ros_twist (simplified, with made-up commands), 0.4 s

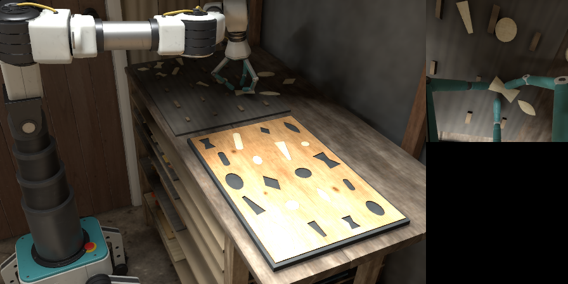R 692 -5 10, 8 0 -100, 96 -27 8, 35, tips 0 -24 168, 21 12 168, -20 12 167. Base. Camera 32 -1200 716, 35 75 -56, 91 -42 0

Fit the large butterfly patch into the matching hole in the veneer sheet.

twist: {linear: {x: 0.002, y: 0.004, z: -0.035}, angular: {x: 0.04, y: 0.00, z: -0.07}}
gripper: {position: 0.035}
thumb: {thumb_x: 0.000, thumb_y: 0.000, thumb_z: 0.000}
index: {index_x: 0.000, index_y: 0.000, index_z: 0.000}
middle: {middle_x: 0.000, middle_y: 0.000, middle_z: 0.000}
cmd_vel: {linear: {x: 0.000, y: 0.000}, angular: {z: 0.000}}
